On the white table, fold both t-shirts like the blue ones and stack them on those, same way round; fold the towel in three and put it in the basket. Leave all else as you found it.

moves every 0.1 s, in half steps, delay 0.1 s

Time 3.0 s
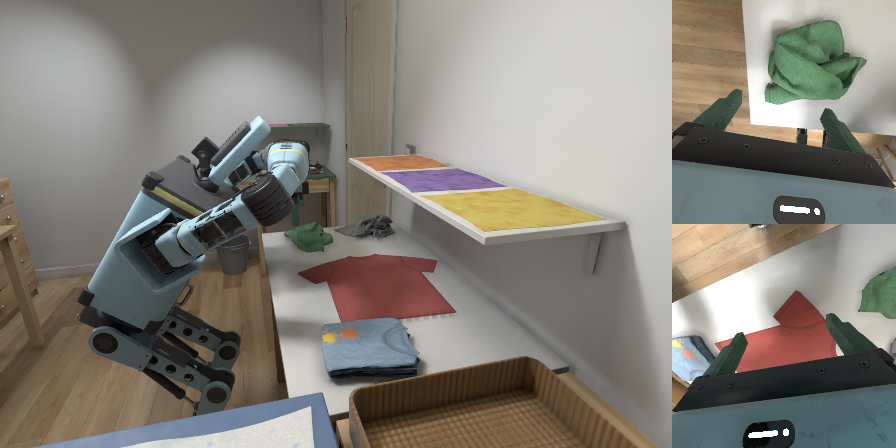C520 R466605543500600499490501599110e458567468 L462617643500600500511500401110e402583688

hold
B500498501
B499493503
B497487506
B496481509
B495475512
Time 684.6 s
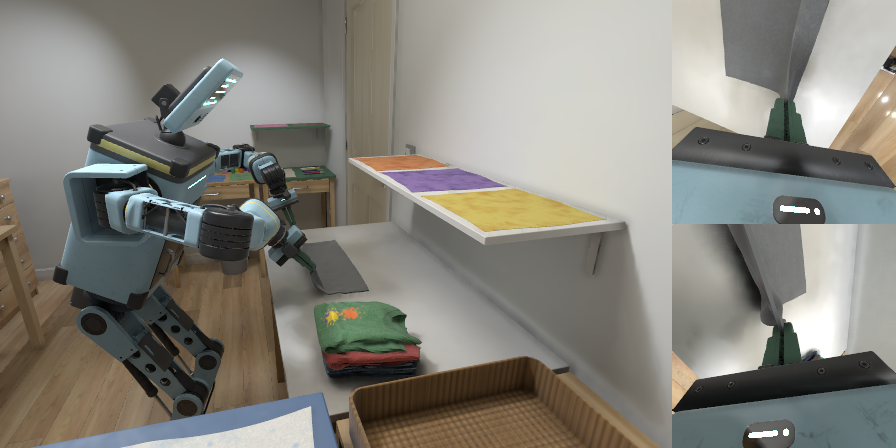C520 R479634512566574515572433517003e444575428 L456634612529596507407529478003e398574673

R481526495 L481524495498500509500
R481526495 L481524495498500509500
R481524495 L481524495498500509500
R481524495 L481522495498500509500
R481524495 L481522495498500509500
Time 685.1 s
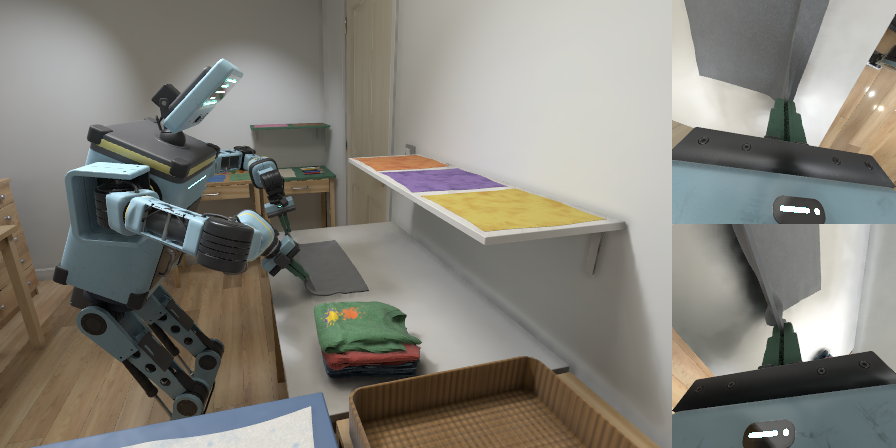C520 R474641510566574515572433517003e443580428 L450641610521598505405522477003e398576673

R482524497 L482522497498500509500e504500498
R484522495 L484522498498500506500
R484522495 L485522496498500506500
R485522496 L485524496499500507500
R487520497 L487524497499500507500
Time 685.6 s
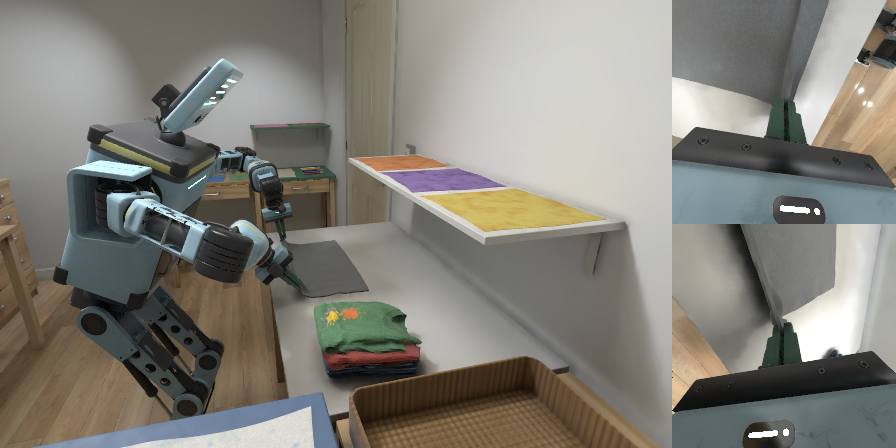C520 R469647509566574515572433517003e442585427 L445647609514599503404515477003e399577672

R487520497 L488524499498500506500
R487518497e499506502 L491522498498500506500
R490518497 L491522498499500504500
R491516498 L491520498499500504500
R494512498 L496514499
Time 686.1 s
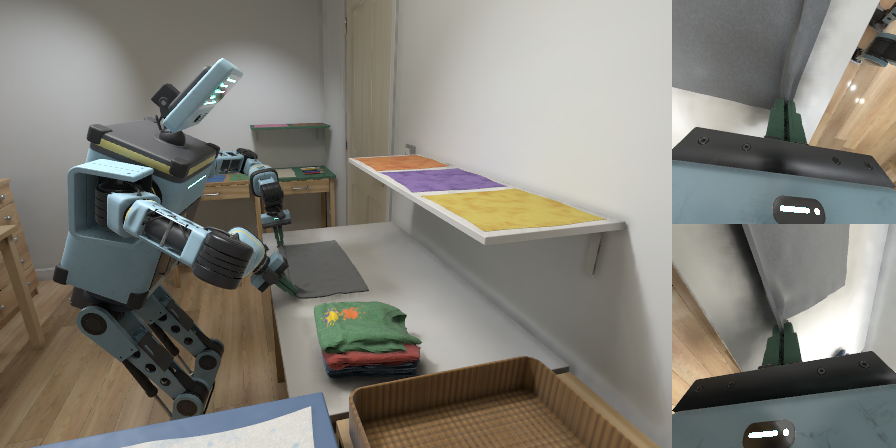C520 R466652508566574515572433517003e441588427 L442653609509600502403510477003e399579672

hold
hold
hold
R497498500500500500514 L500500500500500500517
R496496499500500500517 L500498500500500500526
R488498499e508484503 L500496500
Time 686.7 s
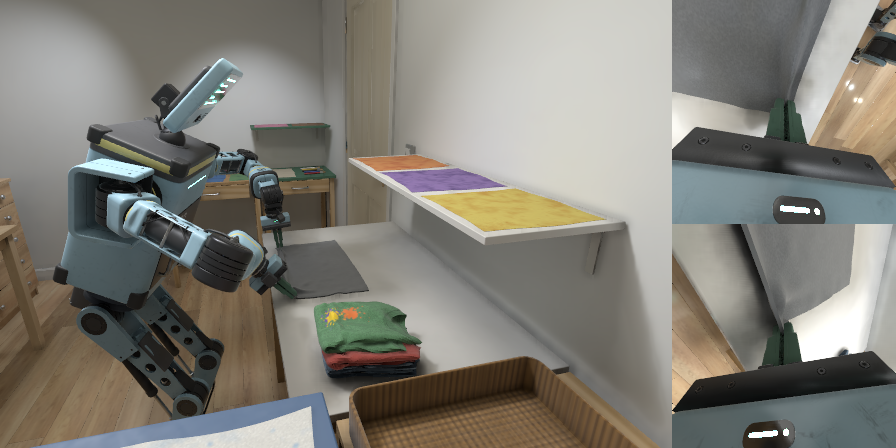C520 R465653508566574515572432517010e441588427 L442654609509600502403509477015e399579672

R482498497500500500503e514472511 L500494500
R482498497e516470512 L500494500
R484498495e513472513 L500494500
R485496496e511474511 L500492500
R485494496e510478510 L500488500
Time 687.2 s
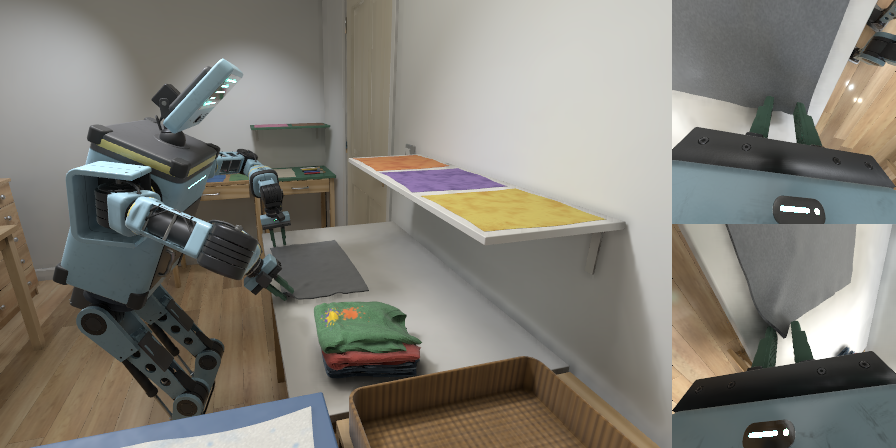C520 R461652507566574515572432517021e445581430 L442653609509600502403509477029e399578672

R484496495e508482509 L499488502
R485494496499500502503e505486509 L500486500
R486492499e505488504 L500484500
R485494496e502492504 L500482500
R485492496e502494501 L500480500
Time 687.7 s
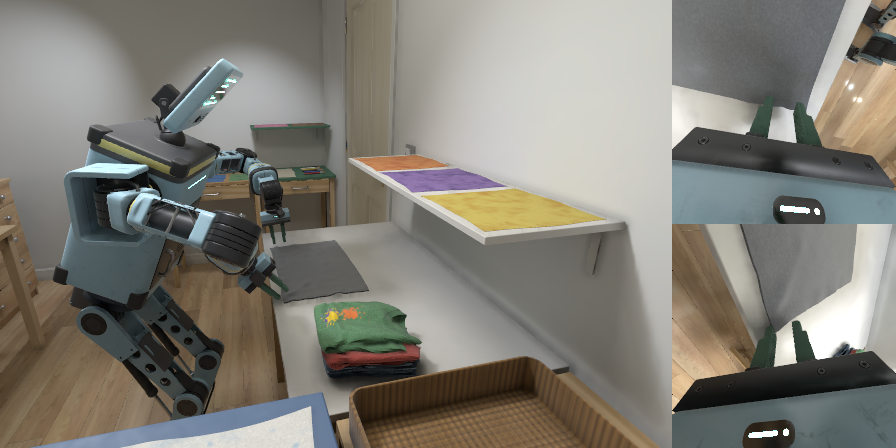C520 R457650506565574515572433517024e446577432 L442649609509600502403509477029e398577673

R487490497 L500482500
L500490500
R498498499
hold
hold
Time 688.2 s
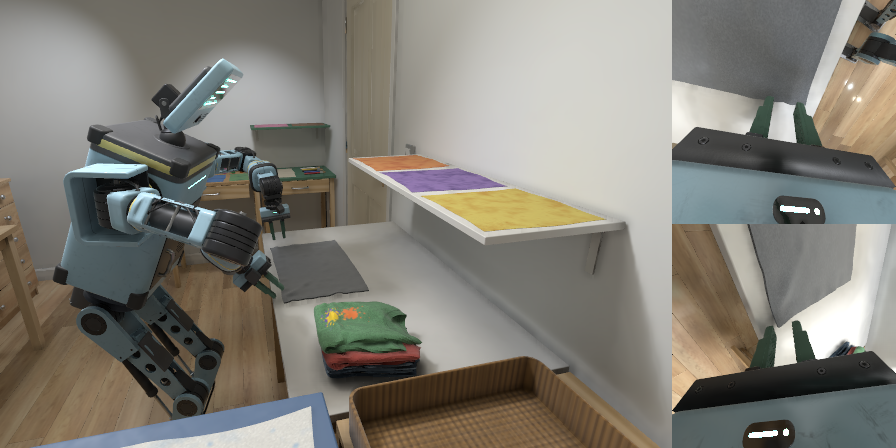C520 R455649506565574515572433517024e446577432 L442646609509600502403509477029e398576673

R502492501496494502500 L517488488500492500500
R503486500491488505500 L531476476500482497500
R506482499488486506500 L539472469498478496500
R504482501487484507503 L542472469498476496500
R504482501487482507500 L543472467498474496500e550488475
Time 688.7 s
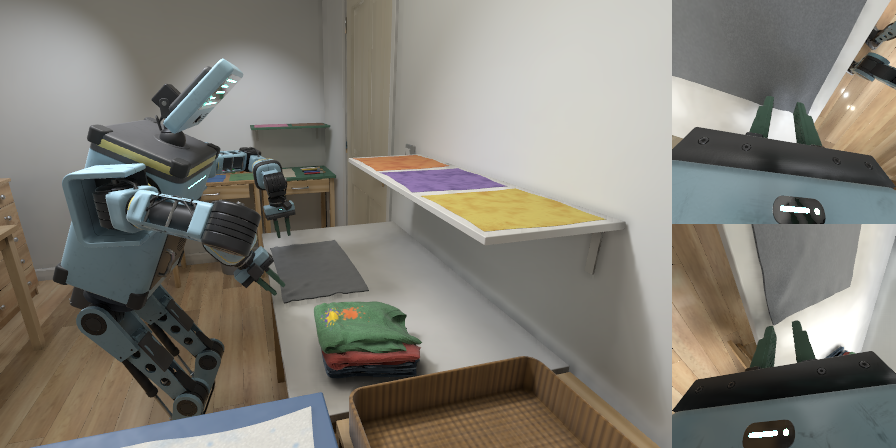C520 R455645506560578515572438530024e446569432 L450640603511599503408511462029e407576669

R506482499487482507500 L545472464496474495500e548488474
R504482498484482508500 L548474461496474495500
R506482499484480508500 L547478458498472493500
R506486502484480508500e499452507 L549482457498472493500
R507488501483480509500e499454514 L549488457498472496500
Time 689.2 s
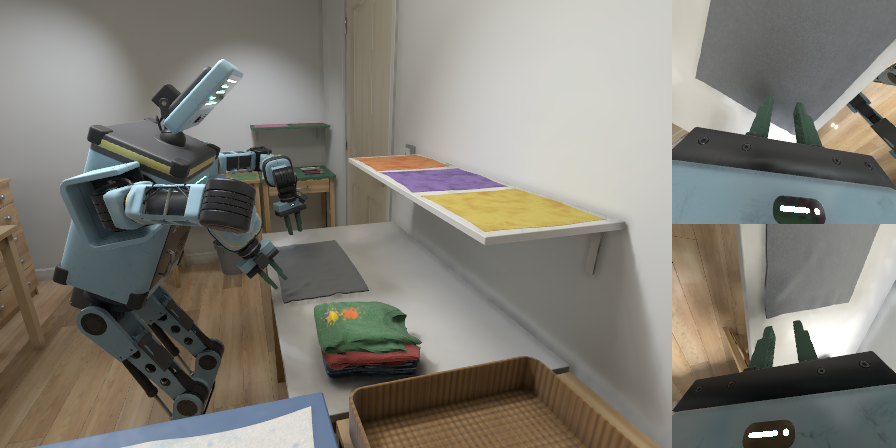C520 R457641506552584513569449552027e446557432 L463633592515599503422514439029e421574660

R507490501484478511500e496458512 L551494454496470495500
R509492502485476509500 L552498449495472494500
R509494505487474507500 L552500449495472494500
R509494507487474507500e498484503 L553500448495472496500
R508494506487474507500e498498496 L554500446495472496500
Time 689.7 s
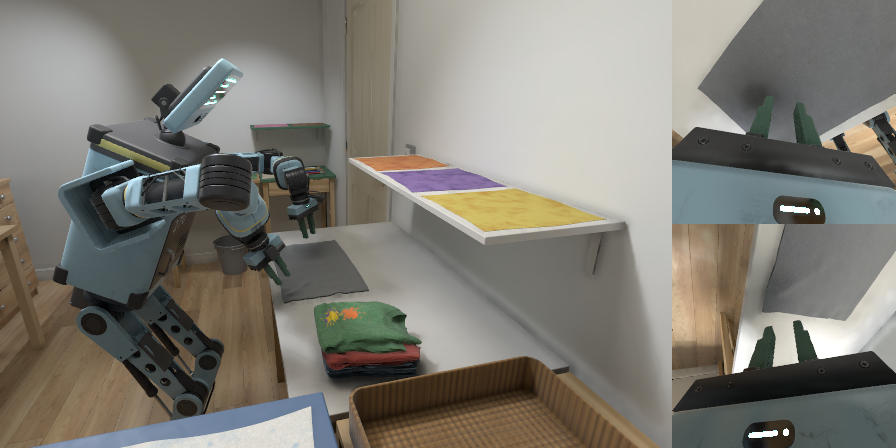C520 R459639506542590512557464573027e445549435 L478632578518598504442514420029e435576646

R509494507488474509500 L555500442495472494500
R509494507487472510500 L554500440495472494500
R509496507485472509500 L551502444494472495500
R511496509487474507500 L551500444494472495500
R509498507487474507500 L548500444495472494500
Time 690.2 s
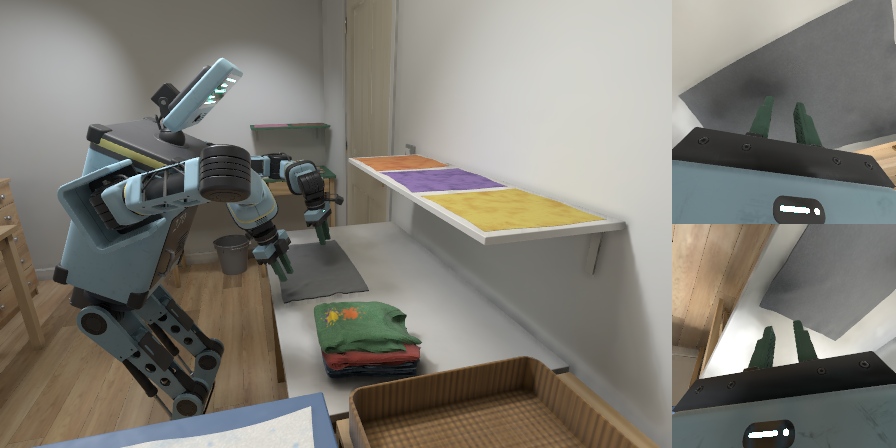C520 R462638509532594509539478590027e445544438 L492633562521598505467512406029e445578628

R508500506487472507500 L544500443495472494500
R507500508488472509500 L543500442494474495500e523498434
R508502506491472508500e501486518 L540504445494476495500
R508504506492472507500e502490514 L539508447495476496500
R506506505492472507500 L536514447495478496500
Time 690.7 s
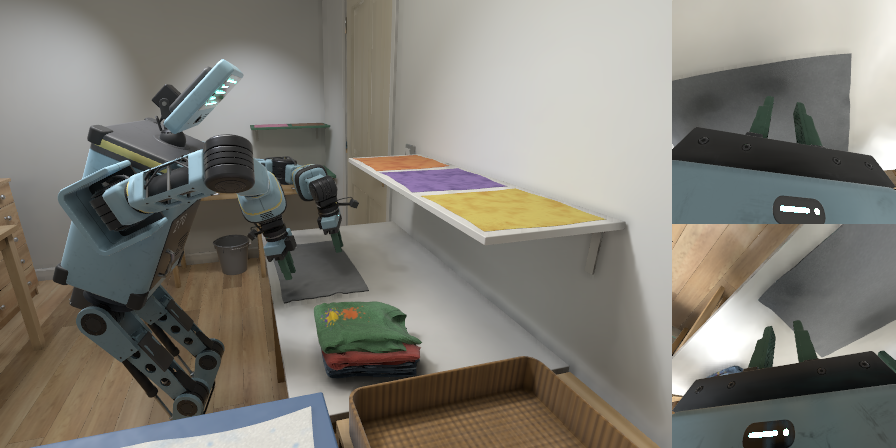C520 R464638510523597507514490598027e446541443 L504633546523597506492508401029e450578609

R506510505494474508500 L533520447494480495500
R506512505494474508500 L531522450494480495500
R505514504492474507500 L530522452495480496500
R505514504492476507500 L527524455495480496500
R505512504494478505500 L524524456495482496500
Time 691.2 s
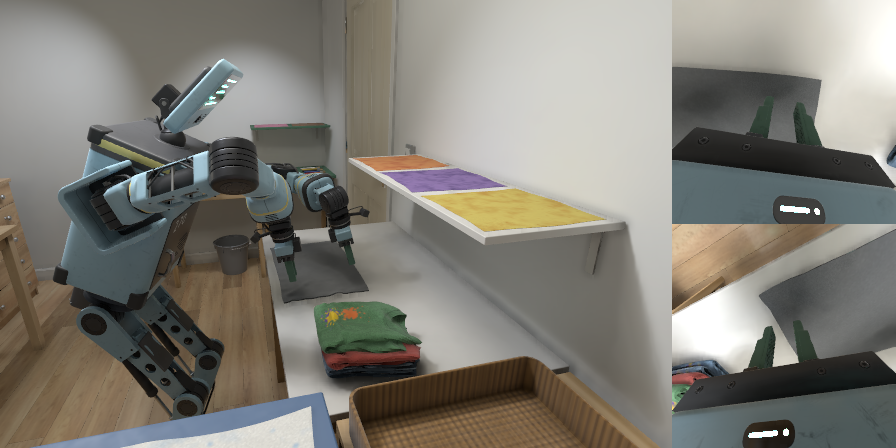C520 R466641511514599504490497599027e447543445 L512640533525597506512503401029e451582590

R505512504495480506500 L523524457495484496500
R503512502495480506500 L519520462495484496500
R502508501 L512512479
hold
L502500501501500498500
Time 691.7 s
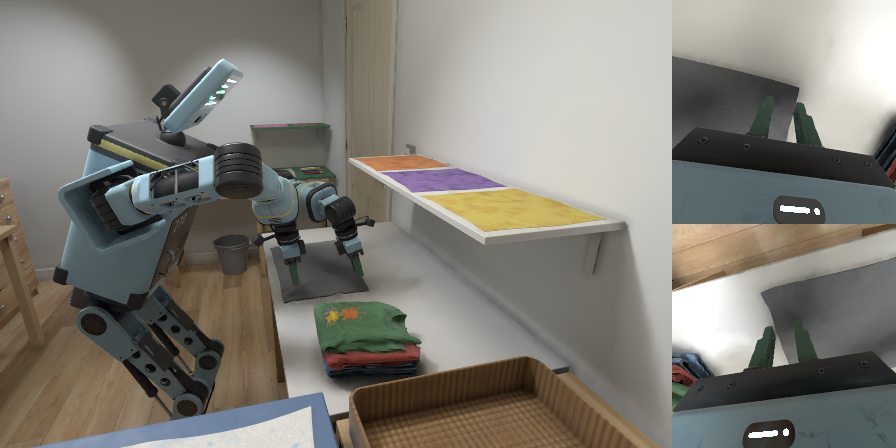C520 R466644512510599503477500597027e449546447 L516644525526596506523500403029e449584578

R500500500
hold
R498502499 L500502500
R491510498 L500508497
R484518498e504516498 L501516496
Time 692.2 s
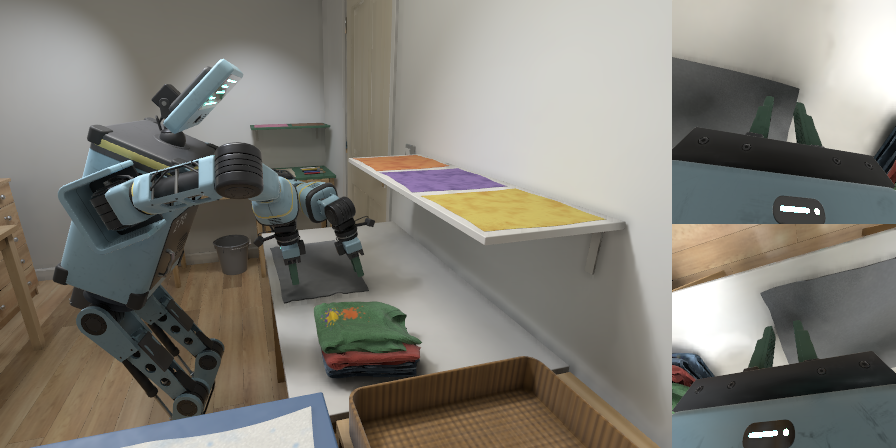C520 R466645512510599503477500597027e449546447 L516645525527596507523501403029e449584577

R481524498500498500500e506526492 L502522494498500499500
R482526497e506528495 L501526496e498510499
R487530497e506524502 L500530497e494510488
R496528499498500499500e505520506 L501528498e491510485
R499530502e507520508 L498530499e493514489
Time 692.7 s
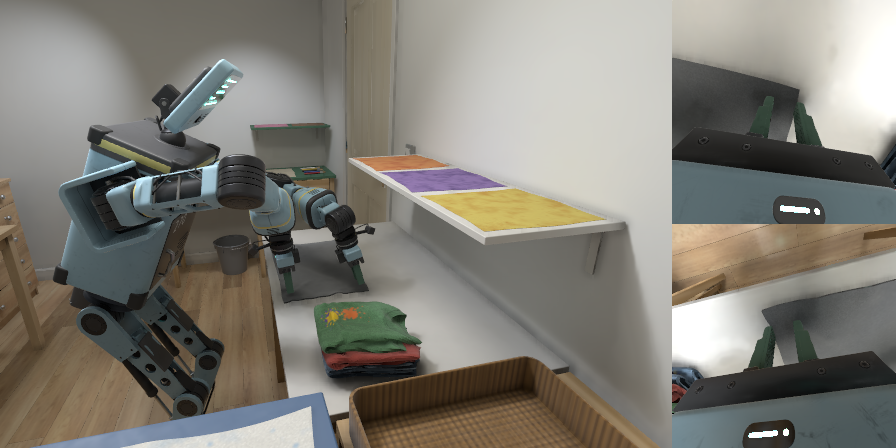C520 R462652511510599502477500597027e450553447 L517652524527596506523500403029e447587574

R500528500e505516506 L500528500
R500514500 L501514498
R500504500 L500504500
hold
L500500500500500500497
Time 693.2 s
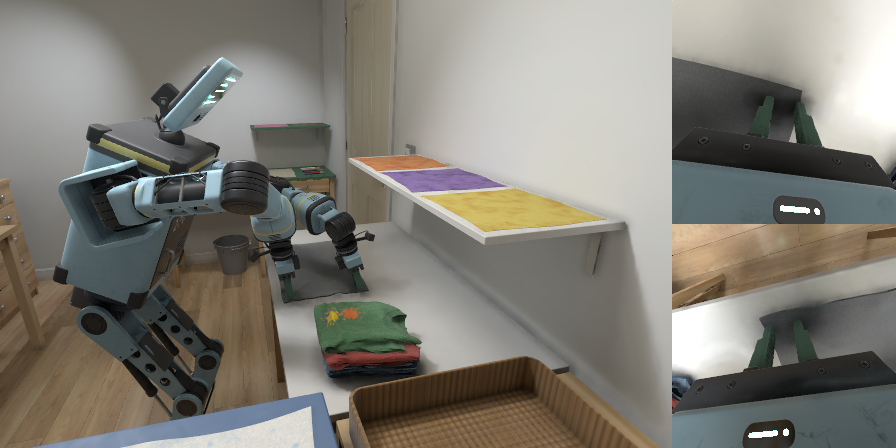C520 R462656511510599502477500597027e451555448 L517656524527596506523500403029e446589573

hold
L500500500
R500502500
L502502501
R500504500 L502504501
R500504500500500500496 L500506500500500500497
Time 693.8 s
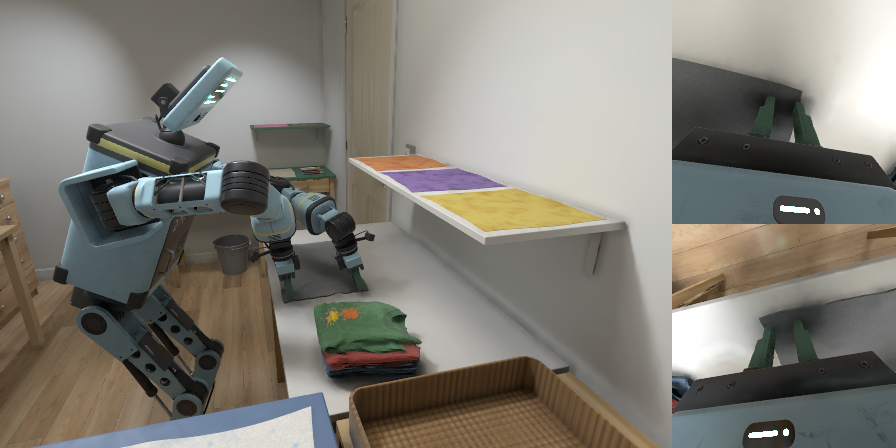C520 R462656511510599502477500597027e451555448 L517656524527596506523500403026e446589573

R500504503 L502506501
R499504504500500500496 L500504503500498500494
R499504504 L499504504
R499504504500500500495 L498504506500500500495
R499502504 L499504507
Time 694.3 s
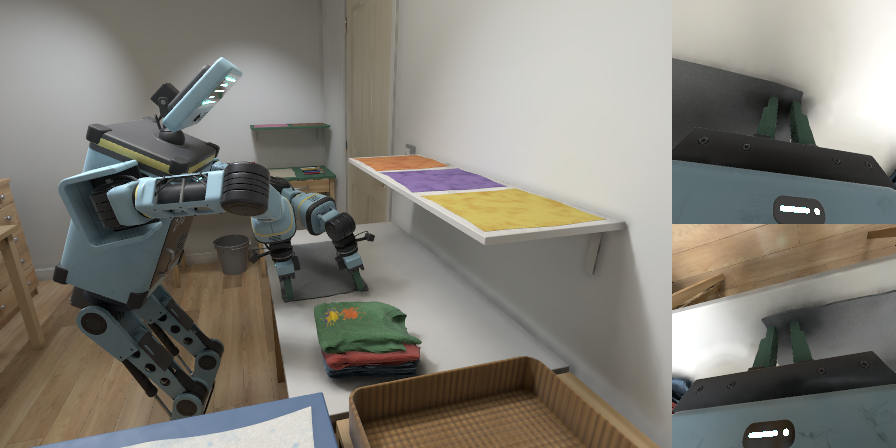C520 R462657512511599502477500597014e451556449 L517656525527596506523500403013e446589574

R499504504500500500496 L499506507502500501496
R499504504
R499504504500500500495 L499504504500500500495
R499504504502500501495 L498504509500500500495
R498504506 L498508509
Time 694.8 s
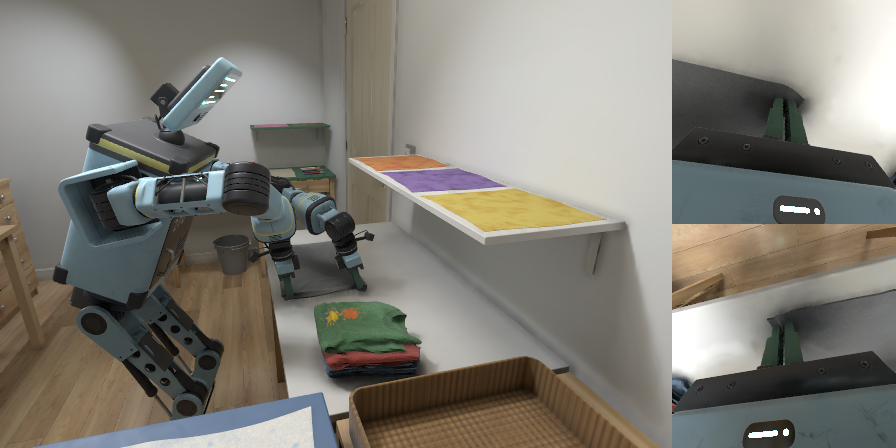C520 R461657513511599502476500597004e452556449 L516656526528596506523500403004e447589576

R499504504 L499508507
L501506506
L500506503499500502490
L500504503
hold
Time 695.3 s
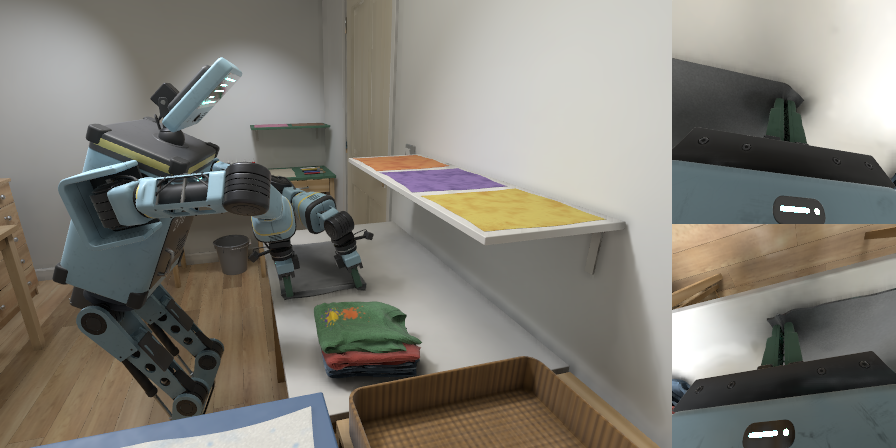C520 R461657514511599503476500597004e452556450 L516655527527596506523499403003e447589577

hold
R499490502497500500500 L500494503500500500500
R498478503494500501500 L501484506498500499500
R498468506493500499500 L500474510497500498500
R495466509494502498500 L497470510495500496500
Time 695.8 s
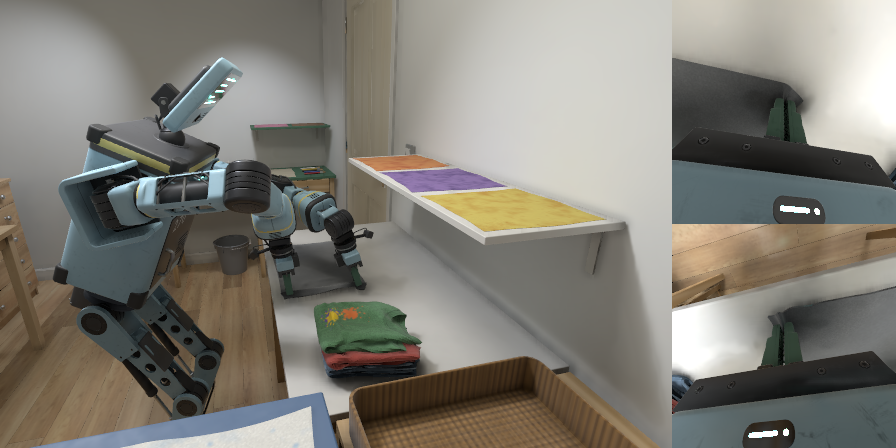C520 R461653515510599500477502597004e452553451 L516653528528596505523498403003e448588581

R496466512491502498500 L497468513492500497500
R497468513488500499500 L496470515488500496500
R497472518487500497500 L497474518486500495500
R495474519484500498500 L497476520484500495500
R494478521484500498500 L495476519484500495500
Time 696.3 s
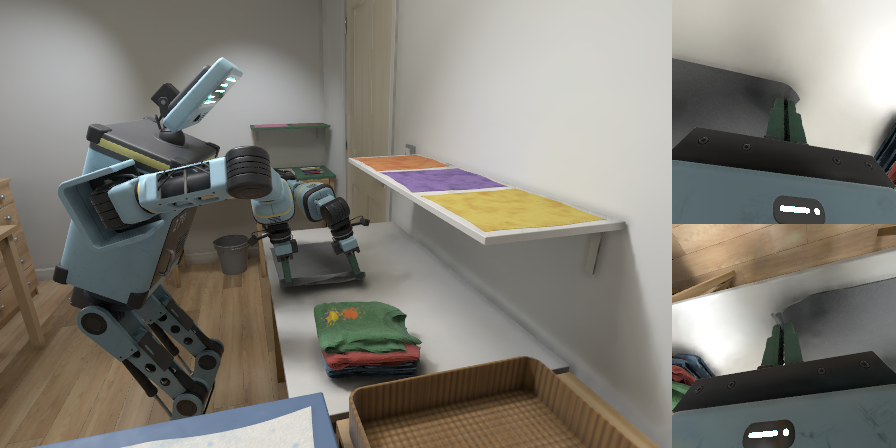C520 R460645518513599490477513597004e452547460 L515645532532595496523488403003e450587596

R494482521485500496500 L495480519485500496500
R496490512491500498500 L496490512
hold
hold
hold
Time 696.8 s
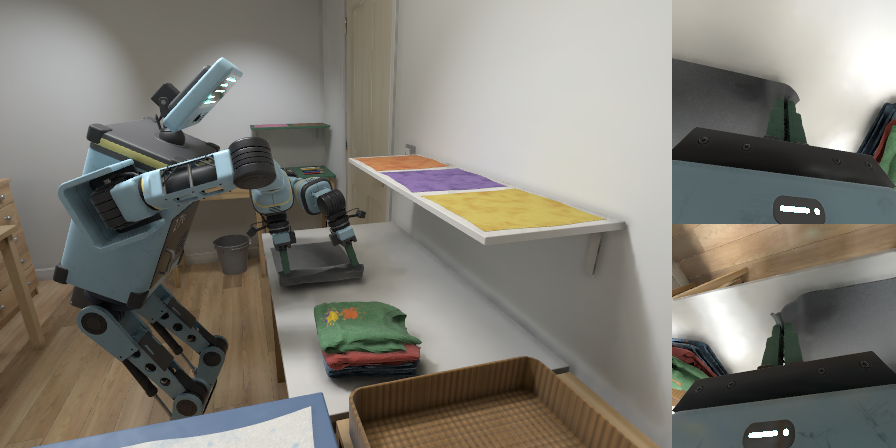C520 R459641522515597482478521595004e452545466 L514641535534593488522480405003e449587603

L502500501498500499500
hold
L500502500 B499504500
R500500500 B498510500
B497516500
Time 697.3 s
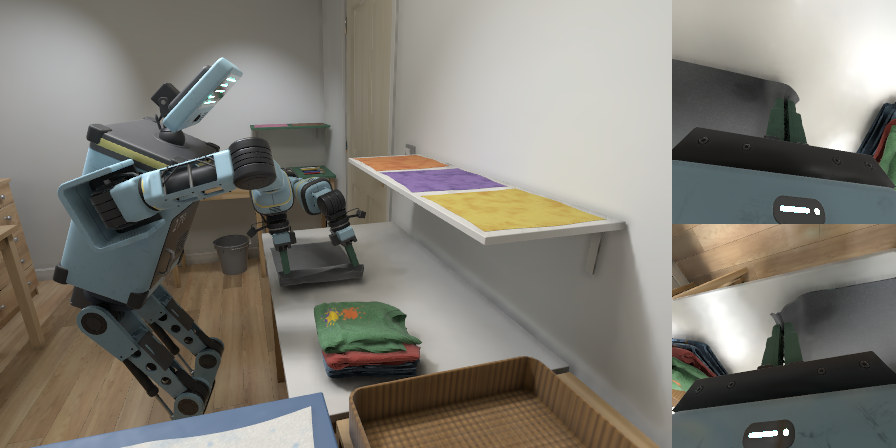C520 R459641522514597482478521595004e451545468 L514642535534593488522480405003e449588605

B495522500
B494527500
B494531500
B493533501
B493534501
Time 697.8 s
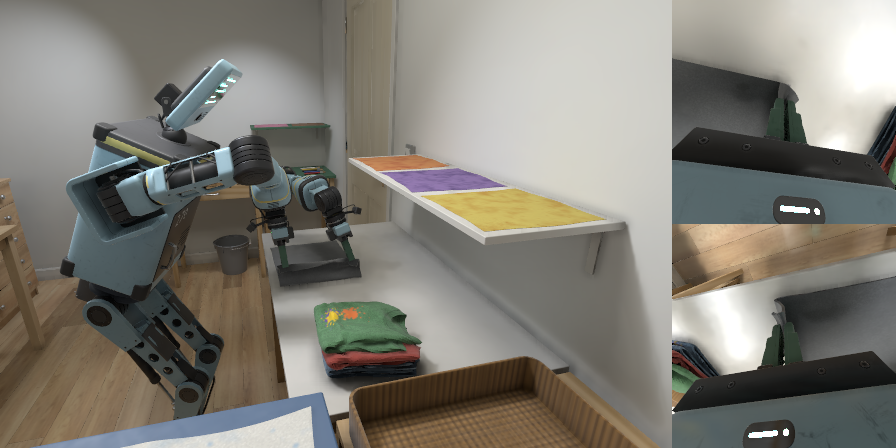C520 R456641537514597482478521595004e448545483 L511642550534593488522480405003e445588621

B493533500
B493531500
B494527500
B495523500
B497517500
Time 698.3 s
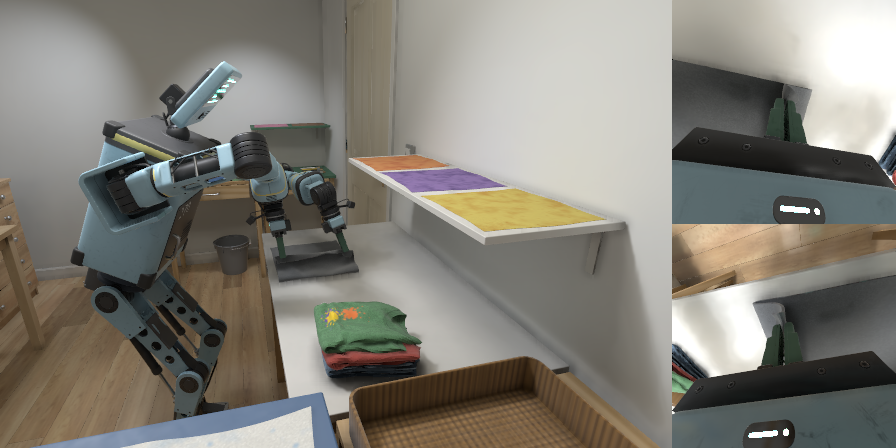C520 R452641554515597482478521595004e444545500 L507642567534593488522479405003e441588637

B498510500
hold
hold
hold
hold
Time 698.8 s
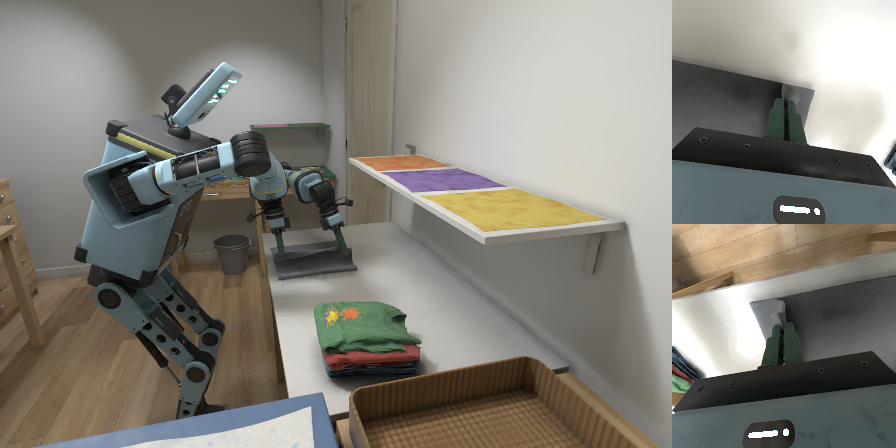C520 R451641557515597482478521595004e443545502 L506642570534593488522480405003e441588639

hold
hold
hold
hold
R498506506491500498500 L498506506493500499500
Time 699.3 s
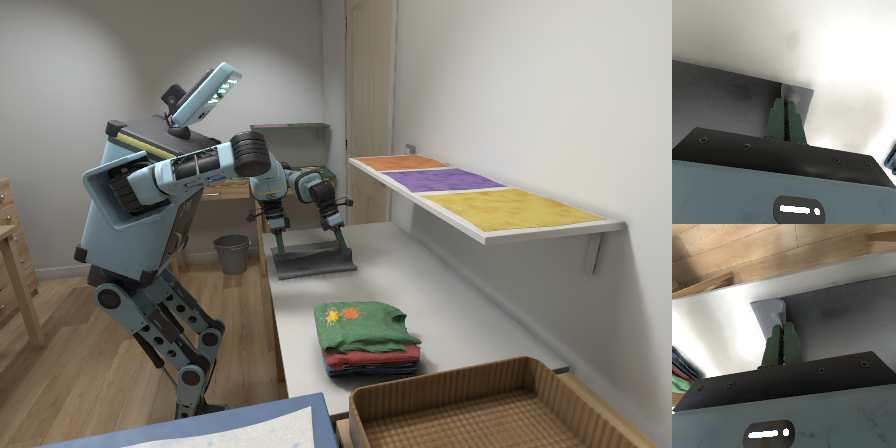C520 R451641557514597482478521595004e443545502 L506642571534593488522480405003e441588639

R497512513485500496500 L497510513484500498500
R495514519481500495500 L497512518478500498500
R495514519479500494500 L497514518476502499500
R495518516476500494500 L495516516477502497500
R496520515476500494500 L496518515475502496500
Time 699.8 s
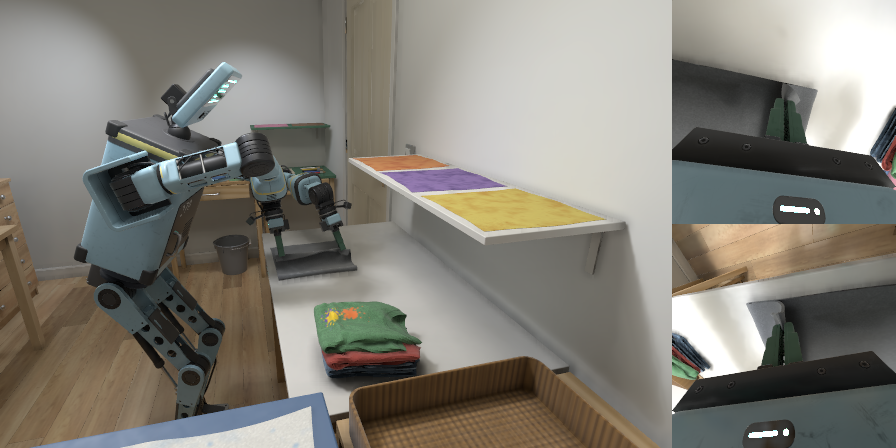C520 R450645562519592465479539590004e443549518 L505645575536589471521462410003e437594651

R496522515478500496500e495534559 L497520513475502496500
R497520513479500494500e497546546 L497522513477500497500
R498520509479500494500e497548536 L498520509478500498500
R498518506482500497500e496540532 L497518508481502498500
R499510504490500497500 L498510506490500497500
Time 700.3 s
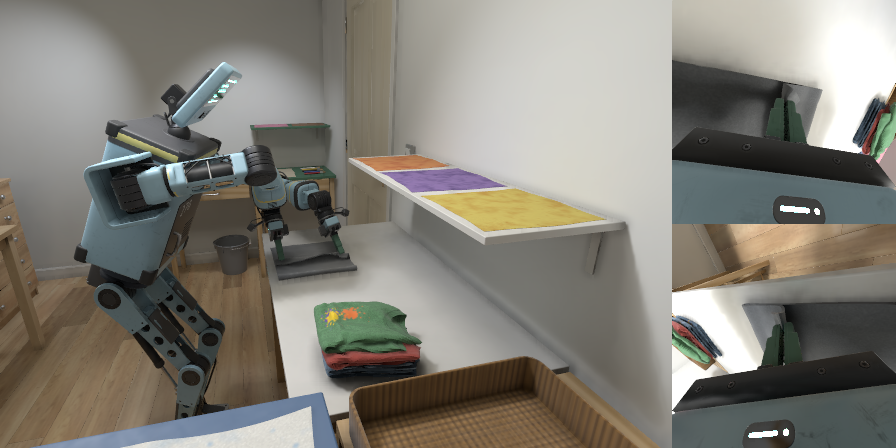C520 R449651565523582448481556581004e442560531 L504651578537580453519444419003e430602660

L499502502496500499500
L501500498
hold
hold
R500500500500500500504e503508492 L500500500501500498510
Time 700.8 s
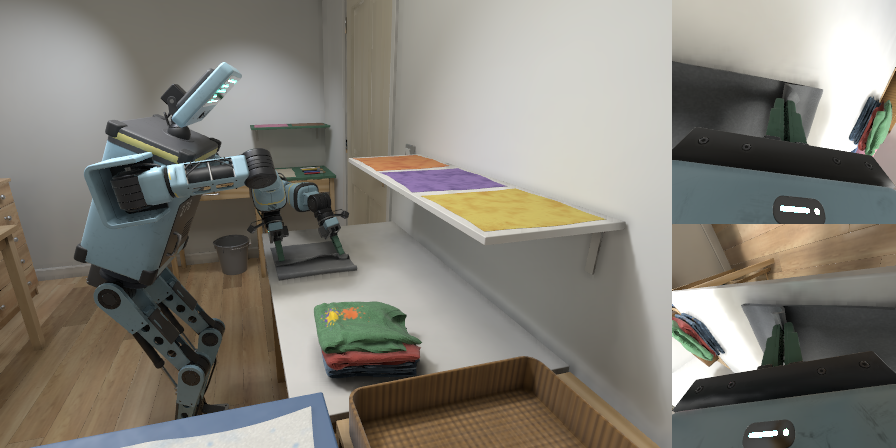C520 R449651565523582447482557580004e442560532 L504651578538579452519443420003e430602660

R500500500499500502508e503510492 L500498500501500498509
R498500499e503512492
R499498502500498500505e503512492 L500498503500500500505
R499498502e502508494
R499498504500500500505 L499498504500500500505
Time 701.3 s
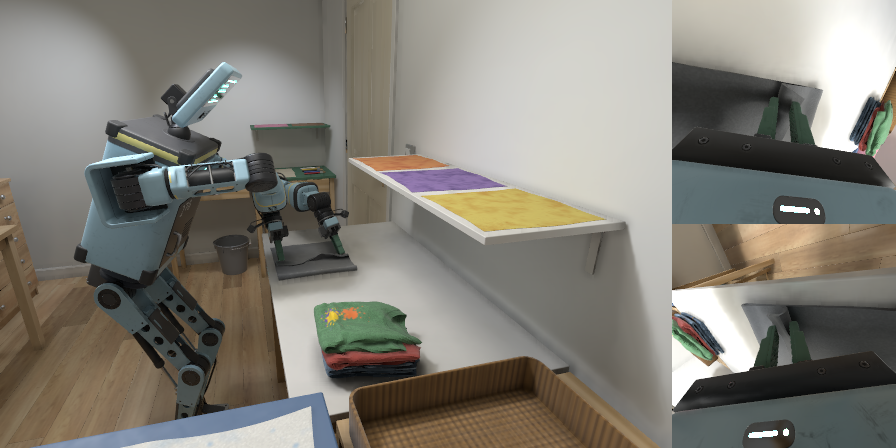C520 R449651565523582447481557580017e442563530 L504651578538579453519443420017e430602661

R498498506 L498498506
R498498506 L498498506
hold
hold
L500500500
hold
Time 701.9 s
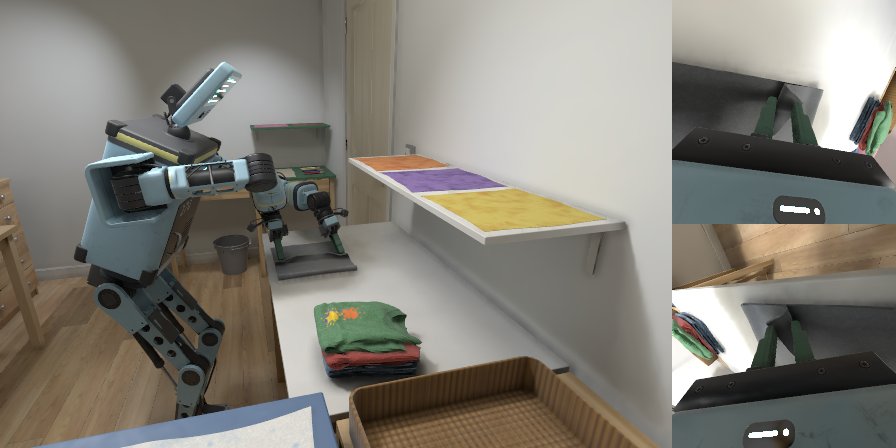C520 R449650566523581447481557580022e442563530 L504650579538579453519443420022e430602662

hold
R499498512500500500503 L497498510
R494494524500500500504 L494494521497500500504
R492490529 L492492529
R494490531503502500500e496510515 L494490531500500500500
R494490531507502501500e499510504 L493488532506500502500
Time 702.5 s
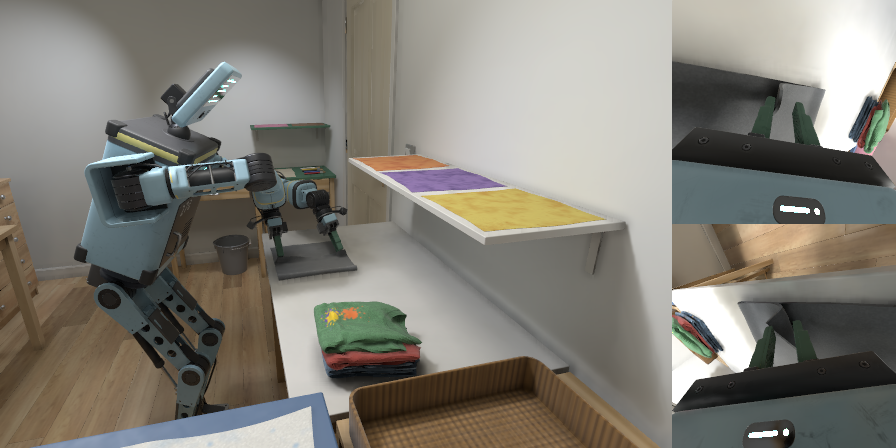C520 R447648572523582447481557580026e441564534 L502649585538579452519442421026e427601667

R494488531512500501500 L491486531512500504500
R494484531513500503500 L494484531515500504500
R492484529515500504503 L492488529515500504500e504474511
R494484528513500503500 L495484529513500503500
R494486524510498503500 L494486524510500503500
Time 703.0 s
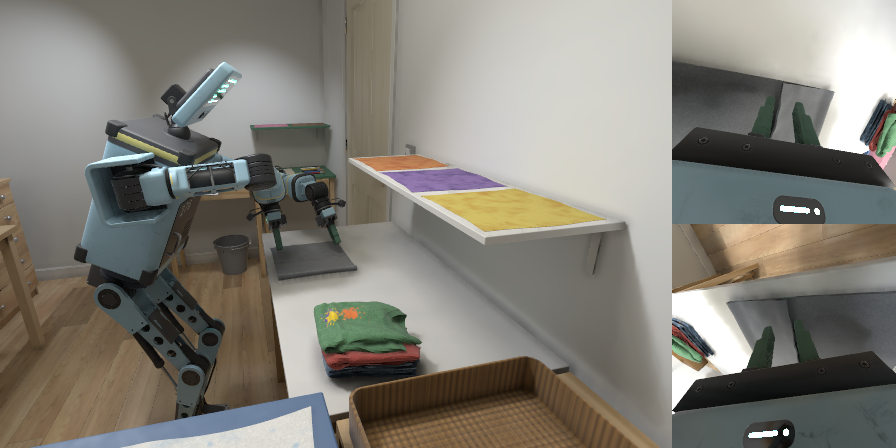C520 R445644580521588457480546586029e441563534 L500644594536585462520453414026e428595671

R496492515 L496492512506500502500
hold
R500500500 L502500501
hold
L500500500
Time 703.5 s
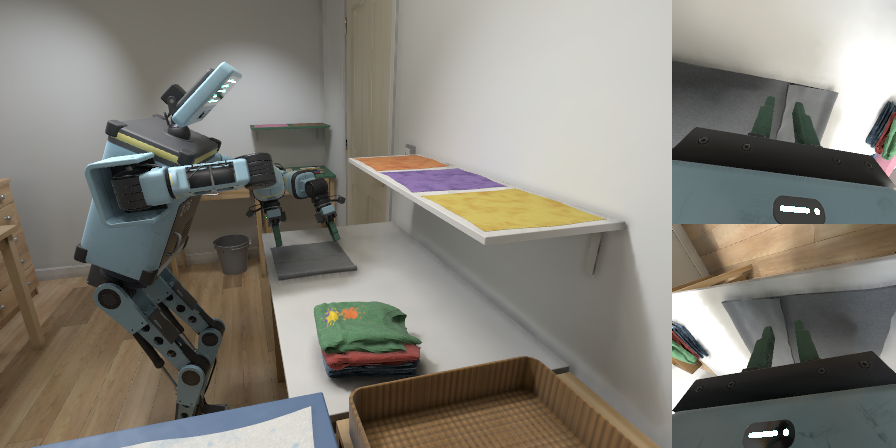C520 R445643582520589460479544587029e441563534 L500643595535587464521455413026e428594672

hold
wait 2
R494502518509502502500 L498502519509500502500
R487502536518502503500 L493502538518500503500
R486504545522500504500 L492502547523500503500
R484506546524500506500 L491506551525500504500
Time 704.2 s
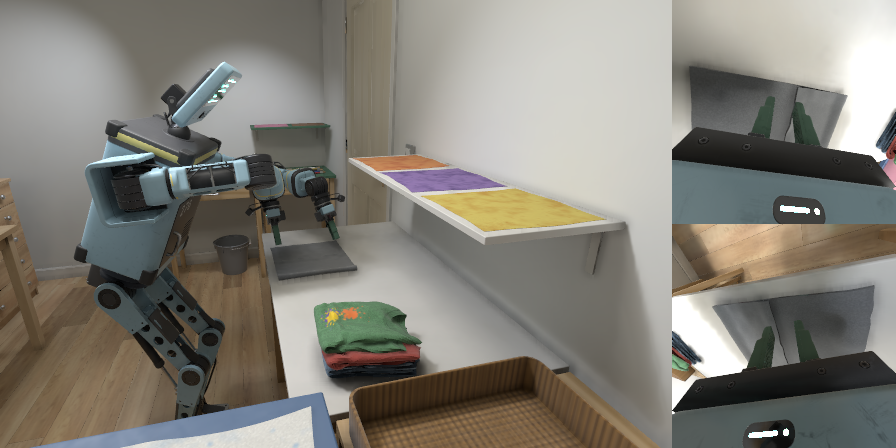C520 R443644589518593469479534592029e441564534 L499644602534591474521466409026e428592673

R485506549526500505500 L491508551526500505500
R488508549526500505500 L492508549526500505500
R488514549526500505500 L489514550526500505500e505482504
R489520547525500507500 L489520550526500505500
R491528541524500506500 L491526541524500506500
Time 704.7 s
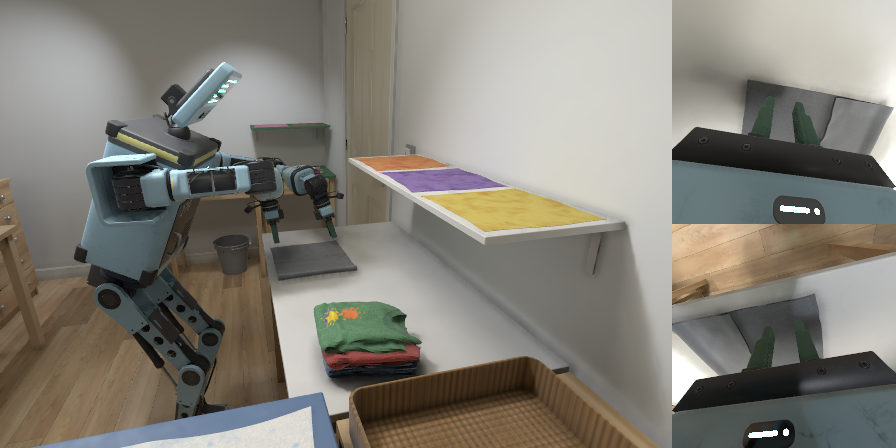C520 R439647602512599493478510597029e442569533 L496647616529596497522490403026e428588675

R494532534520500503500 L493532532521498506500
R495536519513500503500 L495536519
R498534509 L498534509504500501500
R500520503 L499522502
hold
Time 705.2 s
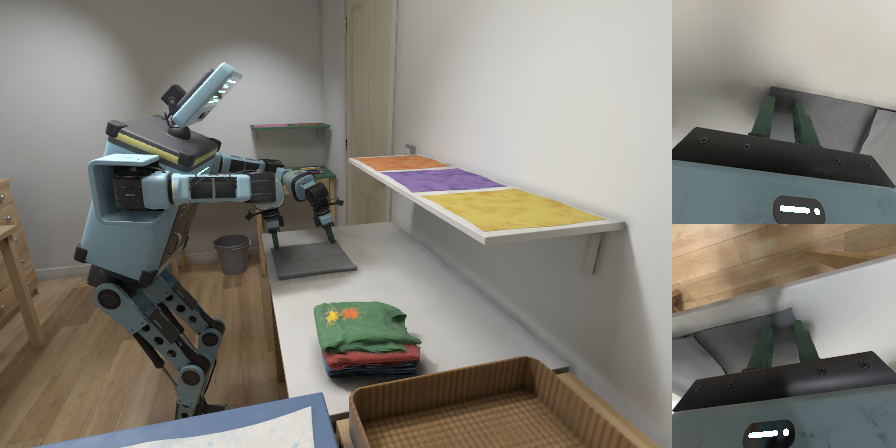C520 R438655607510599503478500597029e441576533 L495655621526596507523501403026e428591673

hold
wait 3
R500502500
L500502500
R500504500 L502504501
R500504500 L502504501
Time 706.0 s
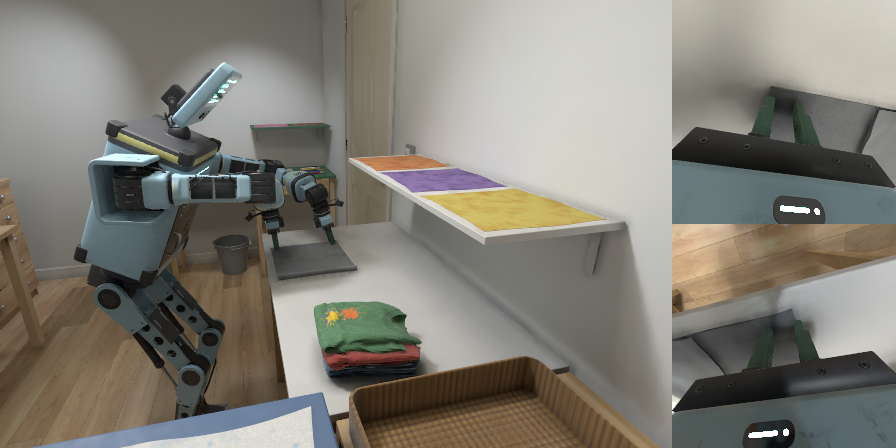C520 R438656607510599503478500597029e441576533 L495656621526596507523501403026e428591673

R500504500500500500494 L501504498500500500497
R501504498
R501504496500500500490 L501502496500500500495
R502504494 L501502496
R502504494500500500495 L501504496500500500495
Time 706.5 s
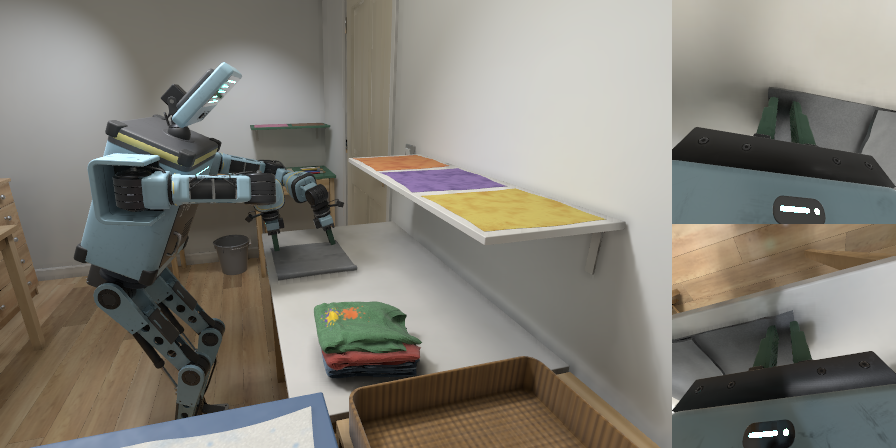C520 R438657606510599503478499597018e442576532 L495656620527596507523501403018e428591672

L502504497
R502504497500500500496 L502504497500500500496
R502504494 L501504496
R503504492500500500495 L502504494500500500495
R505504491500500500495 L502504491500500500495
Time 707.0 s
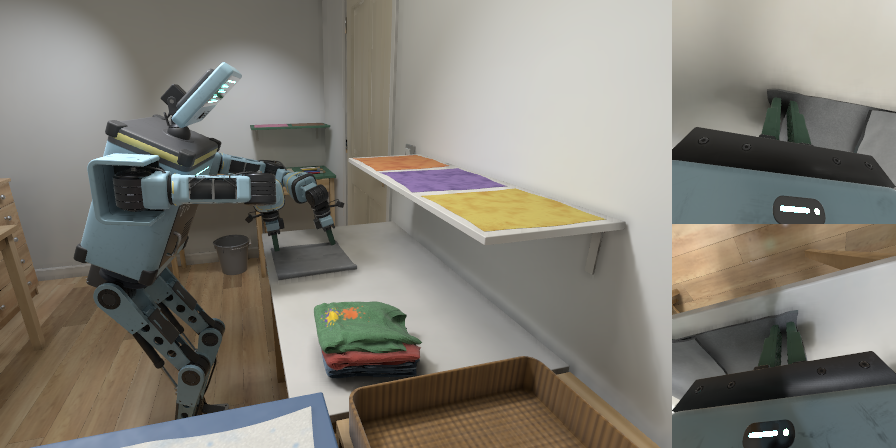C520 R438657605510599503478499598000e442576531 L496656619527596507523500403004e429591671

R502504494 L502504494
hold
hold
hold
L501502498
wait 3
R502494497496498502506
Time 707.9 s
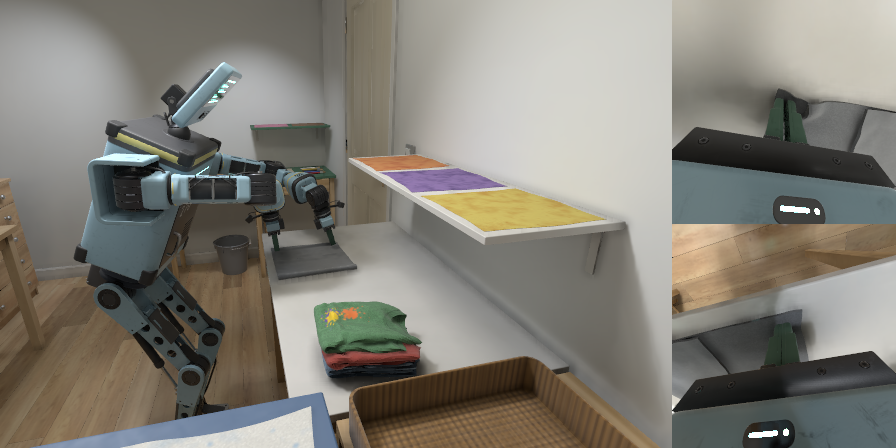C520 R439657605510599504478499597000e442576530 L496656618527596507523501403004e429591671

R501486498496498505510
R500486500498500506500
R501490498498500503520
R502494497
R504498495500500500510
